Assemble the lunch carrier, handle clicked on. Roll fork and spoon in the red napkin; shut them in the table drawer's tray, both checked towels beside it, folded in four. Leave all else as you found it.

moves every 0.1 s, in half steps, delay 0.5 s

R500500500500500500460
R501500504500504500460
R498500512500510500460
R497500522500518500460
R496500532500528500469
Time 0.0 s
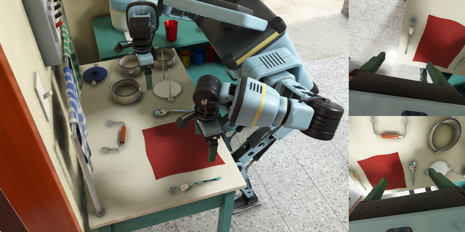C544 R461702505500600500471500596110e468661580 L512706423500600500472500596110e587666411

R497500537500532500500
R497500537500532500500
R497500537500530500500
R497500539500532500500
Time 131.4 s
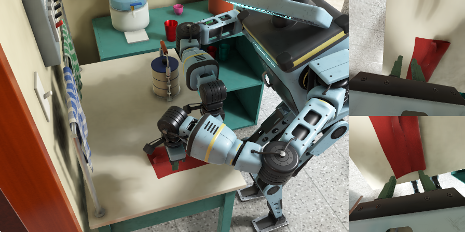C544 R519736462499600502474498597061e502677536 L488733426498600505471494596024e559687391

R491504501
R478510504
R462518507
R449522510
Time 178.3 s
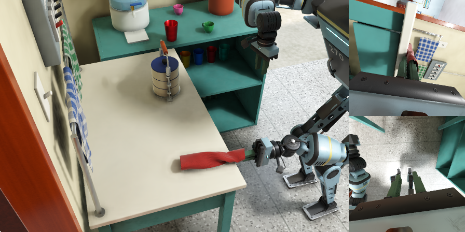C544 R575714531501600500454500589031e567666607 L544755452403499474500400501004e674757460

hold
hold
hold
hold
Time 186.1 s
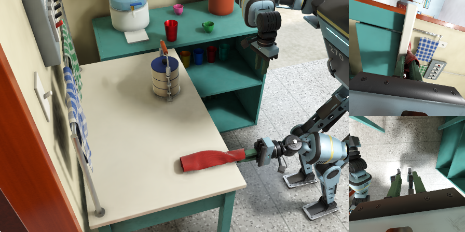C544 R575714531501600500454500589031e567666607 L546756452403499474500400501014e676758464

L523500507e522504517
L524500505e524502518
L524500505e522502517
L521500506e520502517
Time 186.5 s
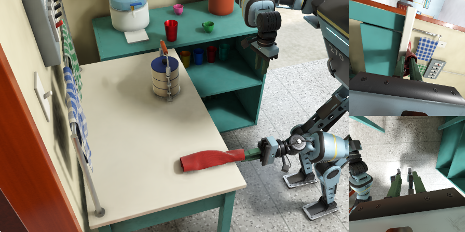C544 R575714531501600500454500589031e567666607 L550756454404499474500400501014e680759467

L517502505e517500512
L511500504e512500508
L506500502e507500504
L502500501e502500501
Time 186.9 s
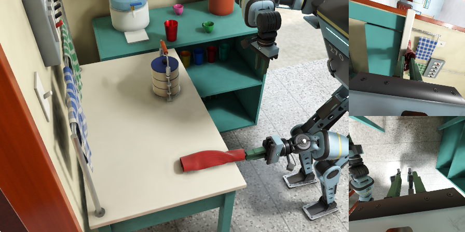C544 R575714531501600500454500589031e567666607 L555756455404499474500400501014e685760471

hold
hold
L499488502497500497500
L499474504493498496500
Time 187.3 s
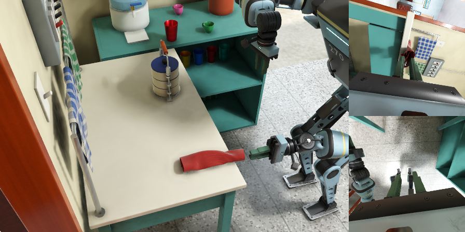C544 R575714531501600500454500589031e567666607 L559756456404499474500400501014e688760473

L496462505489496495500
L493456508485494493500
L489456509483492493500
L485460508482494490500
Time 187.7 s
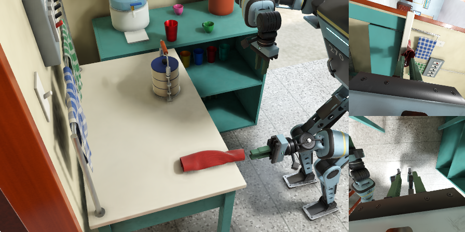C544 R575714531501600500454500589031e567666607 L559756456404499474501400501014e689760474

L479462508482494490500
L475468507483494493500
L471472506483494493500
L467476505483494493500
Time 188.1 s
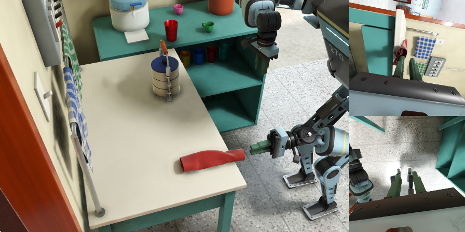C544 R575714531501600500454500589031e567666607 L559749457404501471497400507014e686759467

L463478503483492493500e450492499
L459482504483492493500
L455486503484494491500
L453488502484494491500
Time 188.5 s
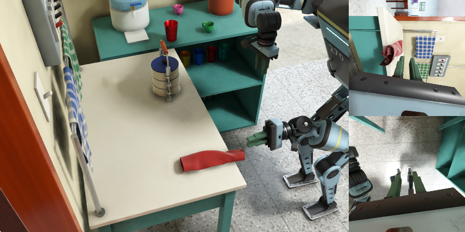C544 R575714531501600500454500589031e567666607 L554740459406502466490403521014e679759465

L449490501483494493500
L446494500483494493500
L442496497483494493500e441476503
L440496496484494491500e439472502
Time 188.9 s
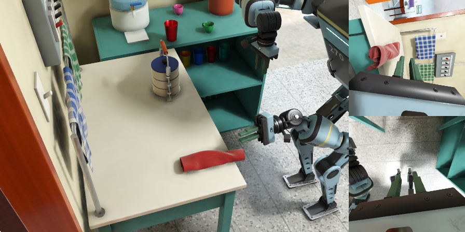C544 R575714531501600500454500589031e567666607 L547736460408503461484406532014e668757466

L437498495484494491500e438468506
L435500495483494493500e436464510
L431502492483494493500e434460509
L431502492483494493500e434456509
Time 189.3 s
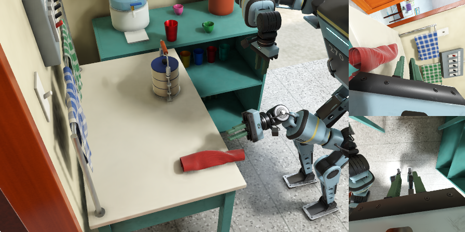C544 R575714531501600500454500589031e567666607 L535733460410503456476413544014e656754468

L444502493485494493500e445458508
L460500494491496495500
L480500496497498497500
hold
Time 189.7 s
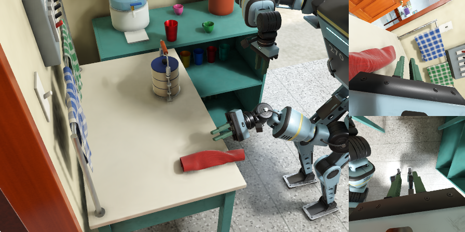C544 R575714531501600500454500589031e567666607 L521733459413502451469421553014e642747469

L500502500
hold
R498498499500502500508 L500500500498500499523
R494494500499506504500 L500494500493502496500
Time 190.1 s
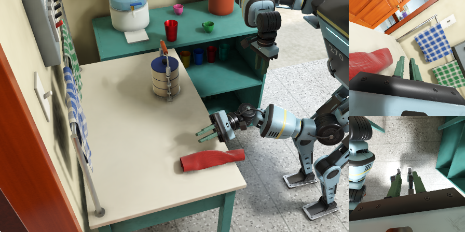C544 R575714531501600500454500589031e567666607 L508733458415500447463428559014e630738471

R490488499495510509500 L500486500488502492500
R482480499492516512500 L501478502483504487500
R475476499491522514500 L503472503478504483500
R475474499491522514500 L504470501474504482500
R474474496489522515500 L501470502474504482500
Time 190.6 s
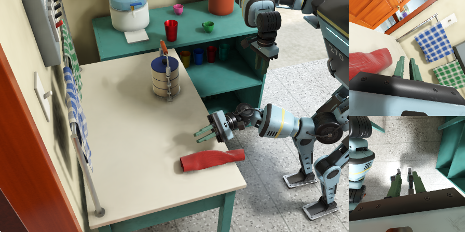C544 R574714531501600500455500589035e567666607 L508733458415500447462429560017e629737471

R474474496489524515500 L501470502476504482500
R471474498490524514500 L501470502476504482500
R471474498488522513500 L501468502474504482500
R472474496487522515500 L503470503474504482500
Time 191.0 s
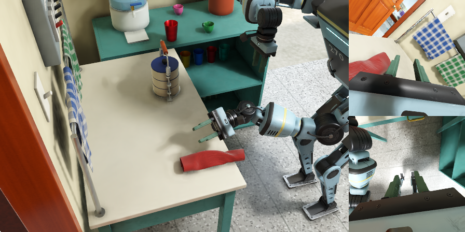C544 R571710531492600496466501594039e568664609 L508729458414502449458441569037e630737470

R472474496487522515500 L503470503474506482500e494488473
R472474496486520512500 L504470501474506482500e494486471
R470476495486520512500 L504470501474506482500e493486475
R470478497485522514500 L503472503474504484500e492486479
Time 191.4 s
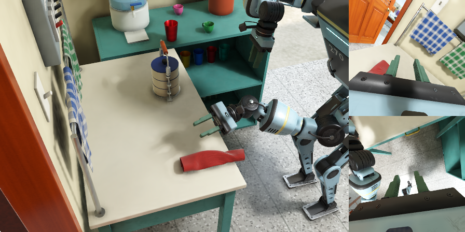C544 R565705530480598491482505598039e569661611 L508722458413503451454462580037e629736467

R470478495485522514500 L503468503474506484500
R470476495484520512500 L503468503476506484500
R469476493484520512500 L505470504476506484500
R468476494484520512500 L505472504474506484500
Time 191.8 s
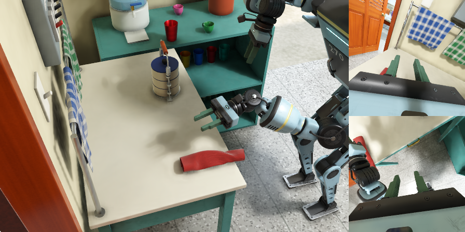C544 R559699529468594485497514599039e570658613 L509716459412506454453485587037e628734462

R469478493483520514500 L503470503474506484500
R468478494481518513500 L503470503474506484500
R468480494482518511500 L505470504474506484500
R468478494482518511500e502494501 L507470504474506484500
